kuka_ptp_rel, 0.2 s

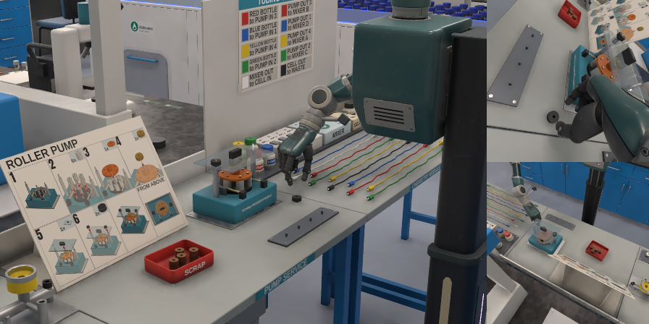R joints 73 68 -109 99 117 -35 -67, 440 -232 66, -1 -1 -100, 27 96 -1, 20, tips 15 22 124, 15 71 125, 7 44 74, -10 41 66, -21 39 59. Torso joints 786. Base. Camera -528 1342 768, 55 -76 -33, -81 -59 0

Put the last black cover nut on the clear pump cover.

PTP_REL {A1 -1.06, A2 -1.21, A3 -1.10, A4 -1.73, A5 1.91, A6 1.62, A7 -2.57}
GRIP(20.4)
